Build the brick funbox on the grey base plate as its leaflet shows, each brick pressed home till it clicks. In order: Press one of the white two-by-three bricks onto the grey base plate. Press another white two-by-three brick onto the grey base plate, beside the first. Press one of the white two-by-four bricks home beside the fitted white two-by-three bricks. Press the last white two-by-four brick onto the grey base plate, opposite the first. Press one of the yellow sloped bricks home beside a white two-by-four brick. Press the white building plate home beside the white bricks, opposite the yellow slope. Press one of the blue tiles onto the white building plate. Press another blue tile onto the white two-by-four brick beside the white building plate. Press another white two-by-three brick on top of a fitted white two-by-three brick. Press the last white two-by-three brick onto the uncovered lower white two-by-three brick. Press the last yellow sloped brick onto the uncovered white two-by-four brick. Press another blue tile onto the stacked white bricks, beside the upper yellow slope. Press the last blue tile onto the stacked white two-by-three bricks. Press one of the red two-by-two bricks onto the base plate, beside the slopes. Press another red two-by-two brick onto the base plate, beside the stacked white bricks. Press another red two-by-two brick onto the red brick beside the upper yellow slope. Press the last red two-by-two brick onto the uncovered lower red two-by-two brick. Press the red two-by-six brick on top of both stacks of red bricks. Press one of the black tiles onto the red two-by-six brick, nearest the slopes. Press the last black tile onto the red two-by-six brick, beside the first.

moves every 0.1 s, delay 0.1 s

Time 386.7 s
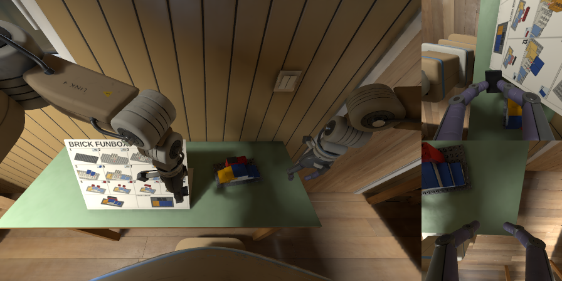C548 R577617312500600500600500500042t500470646i500529646e616524284 L471611297500600500479500598014t500518646i500487647e423518303 E500548

hold
B500499498
B501493487
B503483471
B504474456
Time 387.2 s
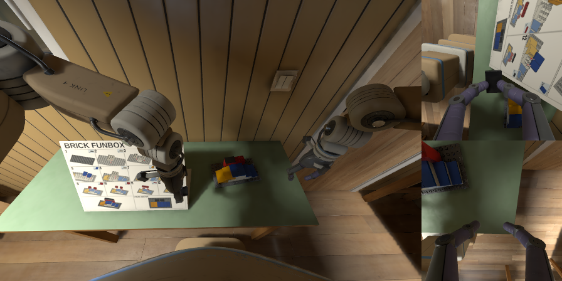C548 R577616312500600500600500500042t500470646i500529646e618524284 L471612297501600500479500598014t500518646i500487647e425518303 E500548

B504467443
B504464437
B504462434
B504464438
B504469447
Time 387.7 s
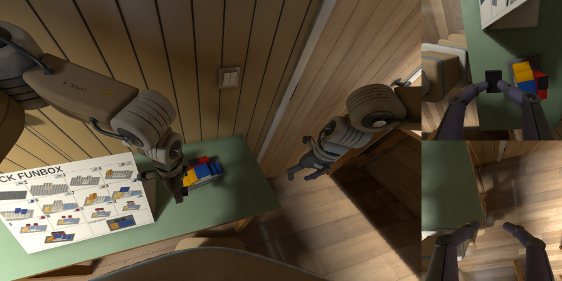C548 R576617312500600500600500500042t500470646i500529646e616524284 L471611297500600500479500598014t500518646i500487647e423518303 E500548

B503477459
B502486476
hold
hold
hold
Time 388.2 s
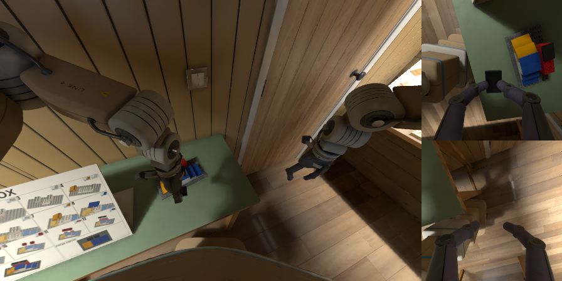C548 R576616312500600500600500500042t500470646i500529646e615523284 L470611297500600500479500598014t500518646i500487647e422518303 E500548

hold
hold
hold
hold
hold
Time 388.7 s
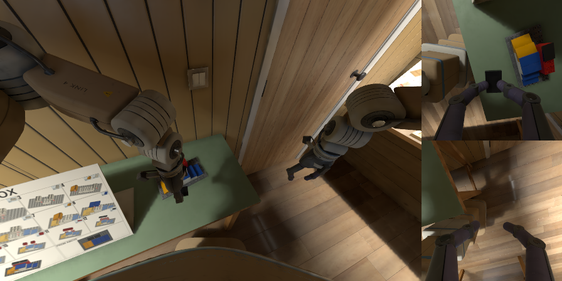C548 R577617312500600500600500500042t500470646i500529646e616524284 L471611297500600500479500598014t500518646i500487647e423518303 E500548

L497501509500498500500
L495504521500496500500
L491509536500493500500
L488512549500491500500
L486514557501489500500
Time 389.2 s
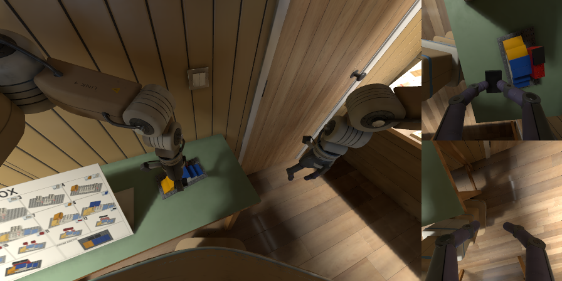C548 R577617312500600500600500500042t500470646i500529646e616524284 L468615312500600499470501595014t500518646i500487647e420522304 E500548

L486516559501488500500
L486519556501488499500
L488521550502490499500
L491520536502492500500
L495517521502495500500
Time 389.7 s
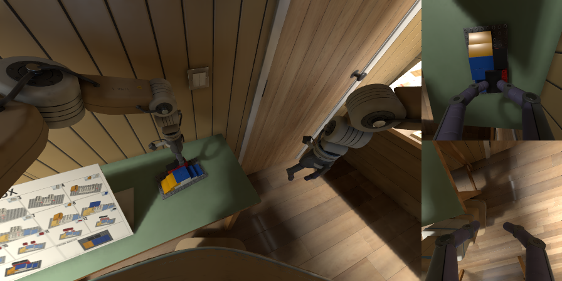C548 R577617312500600500600500500042t500470646i500529646e616524284 L462626340500600498452502588014t500518646i500487647e427532305 E500548

L497510508502497500500
hold
hold
hold
hold
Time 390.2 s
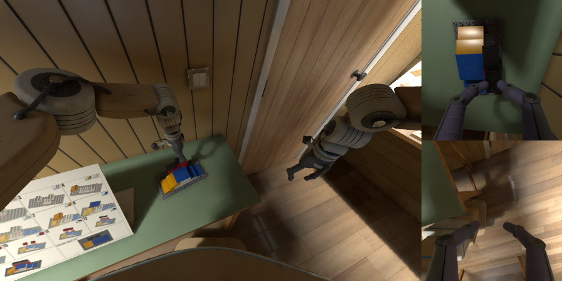C548 R577617312500600500600500500042t500470646i500529646e616524284 L461629342500600500450500586014t500518646i500487647e428534305 E500548

hold
L500499499
hold
L500499498
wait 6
L499500497
L500501495500501500500
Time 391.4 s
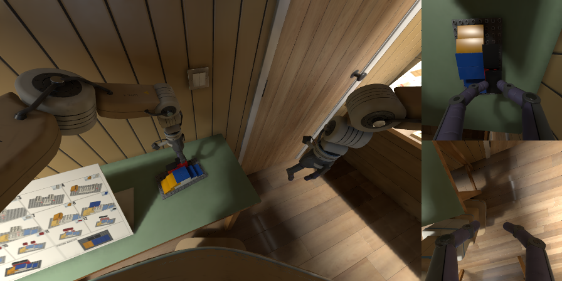C548 R577617312500600500600500500042t500470646i500529646e616524284 L461629342500600500449500586014t500518646i500487647e428535305 E500548

L500503496
L500505497
L499505498
L499504498
hold
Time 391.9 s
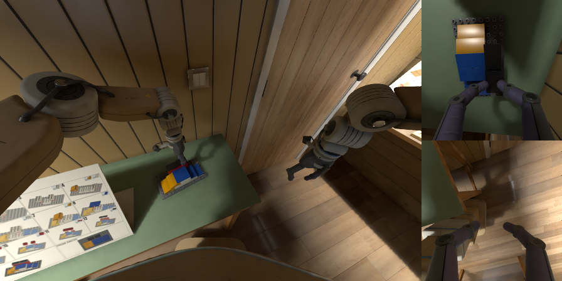C548 R577617312500600500600500500042t500470646i500529646e616524284 L462632341500600500450500587014t500518646i500487647e429536305 E500548

hold
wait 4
L498502499
L498505499
L499507498
L499510498
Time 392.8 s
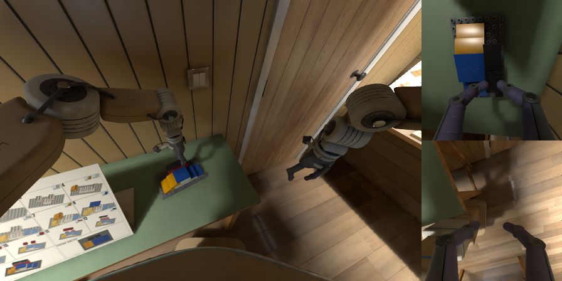C548 R577617312500600500600500500042t500470646i500529646e616524284 L462633342500600500450500587014t500517646i500486647e429537306 E500548

L498510498501500501500
L499509498502500501500
L498510499499500499500
L498508499496500497500
L498504499497500499500t500494499i500509498
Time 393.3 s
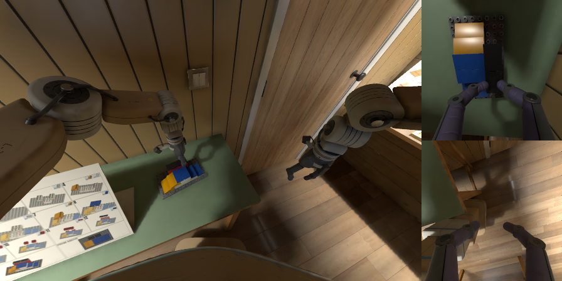C548 R576617312500600500600500500042t500470646i500529646e615524285 L462634343500600500450500587014t500517646i500486646e430538306 E500548

L499499498501500501500
L499498497
Lt500493497i500511496
hold
Lt500491496i500513494
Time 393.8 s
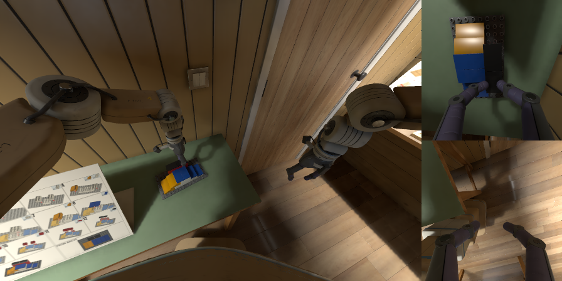C548 R577617312500600500600500500042t500470646i500529646e616524284 L462633341500600500450500587014t500517646i500487647e429537305 E500548

hold
hold
hold
L498499498
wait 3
Lt500494497i500509496
L499498498t500509500i500492500
Lt500523501i500472501
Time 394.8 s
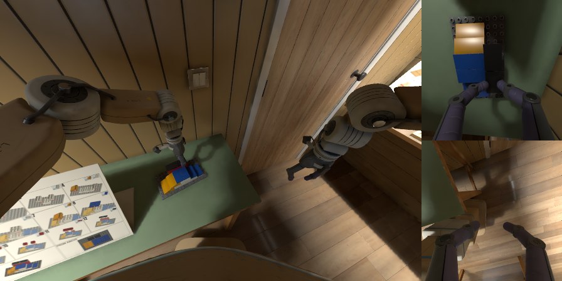C548 R577617312500600500600500500042t500470646i500529646e616524284 L462633341500600500450500587015t500518646i500487646e429537305 E500548

L499496499t500529501i500465501
L499493499t500523500
L499490498t500512499
L499488498i500494499
L499485497e500490500
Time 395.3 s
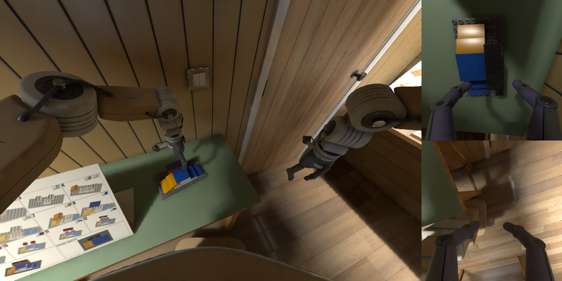C548 R577617312500600500600500500042t500470646i500529646e616524284 L462630341500600500450500587079t500548646i500453647e428535305 E500548

L499480491e496482499
L498475481e489481498
L499471468
L499470457
L499471451
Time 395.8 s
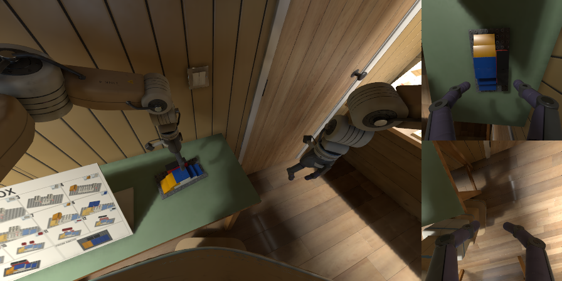C548 R577616312500600500600500500042t500470646i500529646e616523283 L462616329500600501450499587080t500549646i500452647e419523304 E500548

L499474449e487475493
L499477451e492475493
L499479454e494482494
L499485466
L499490477
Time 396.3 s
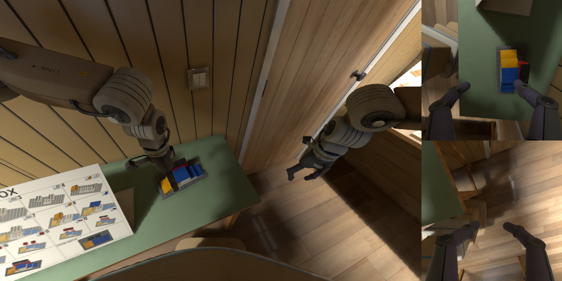C548 R577617312500600500600500500042t500470646i500529646e616524284 L462605305500600502450499587080t500549646i500452647e413513301 E500548

L499494488
hold
hold
hold
hold
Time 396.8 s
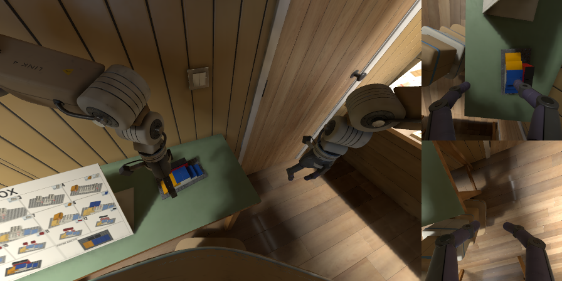C548 R577617312500600500600500500042t500470646i500529646e616524284 L462604303500600500450500587080t500549646i500452647e413513300 E500548

hold
hold
hold
hold
hold
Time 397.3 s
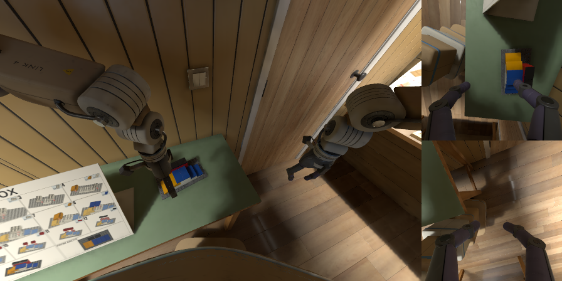C548 R577617312500600500600500500042t500470646i500529646e616524284 L462604303500600500450500587080t500549646i500452647e413513300 E500548

hold
hold
hold
hold
hold
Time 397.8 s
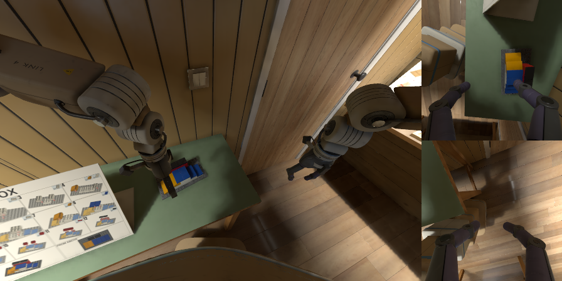C548 R577617312500600500600500500042t500470646i500529646e616524284 L462604303500600500450500587080t500549646i500452647e413513300 E500548

done
